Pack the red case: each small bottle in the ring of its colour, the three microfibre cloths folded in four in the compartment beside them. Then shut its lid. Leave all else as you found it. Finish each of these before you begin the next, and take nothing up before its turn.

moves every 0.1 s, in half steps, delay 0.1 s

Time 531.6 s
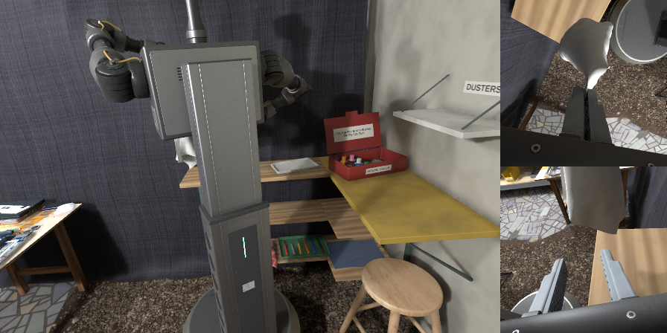C522 R447596570416550479475500597039e561533589 L402552566500600500525500403003e356462532

hold
hold
hold
hold
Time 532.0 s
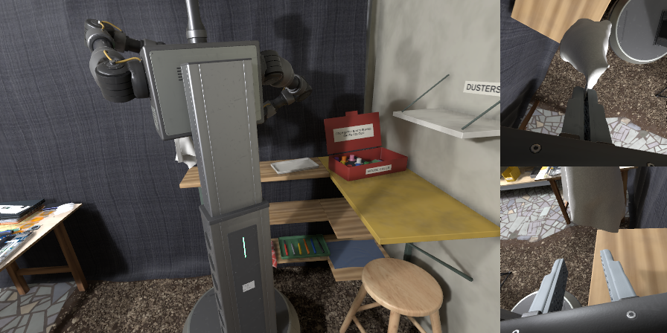C522 R447596570416550479475500597039e561533589 L402552566500600500525500403003e356462532

hold
hold
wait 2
R498498498 L500500496500508500500
R497498496 L500500496500516500500
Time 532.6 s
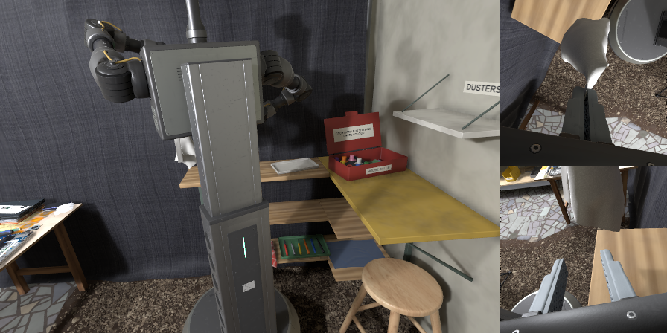C522 R447596570416550479475500597039e561533589 L402552566500600500525500403003e356462532

R495498495500502502500 L500498496500526500500
R494500497 L501498494500532500500
R494500497 L501498492500536500500
R494498497500502502500 L503498494500536500500
